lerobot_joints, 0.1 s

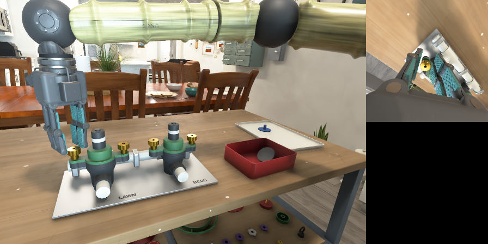R joints 99 -14 82 65 103 85 59, 697 398 920, 0 0 -100, 32 -95 0, 31. Torso joints 567. Camera 221 424 1105, 79 -53 -31, -55 -83 4
{"j1.pos": 99.2, "j2.pos": -13.9, "j3.pos": 81.9, "j4.pos": 65.1, "j5.pos": 102.6, "j6.pos": 84.6, "j7.pos": 59.0, "grip.pos": 27, "t1.pos": 566.7}

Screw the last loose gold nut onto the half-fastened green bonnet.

{"j1.pos": 98.4, "j2.pos": -14.2, "j3.pos": 83.0, "j4.pos": 64.9, "j5.pos": 101.2, "j6.pos": 85.5, "j7.pos": 33.4, "grip.pos": 27, "t1.pos": 566.7}
